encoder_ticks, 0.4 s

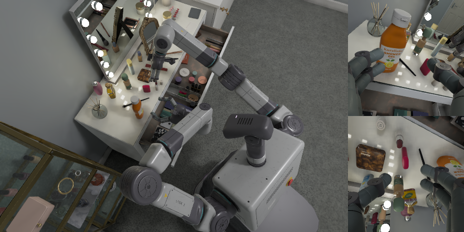R joints 124 3 -45 40 -116 106 73, 814 1 923, 14 26 -96, -77 64 6, 42, tips 0 -30 146, 12 29 147, -12 29 147. L joints 161 24 -109 123 -129 99 40, 665 99 911, 92 30 -24, 36 -88 30, 61, tips 0 40 145, 12 -39 146, -12 -39 147. Torso joints 16. Camera 346 321 1727, 26 -28 -92, -69 -72 2
3458,2077,1531,2498,732,3248,2878,42,0,-30,146,12,29,147,-12,29,147,3884,2318,812,3444,584,3179,2499,61,0,40,145,12,-39,146,-12,-39,147,16

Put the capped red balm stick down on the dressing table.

done
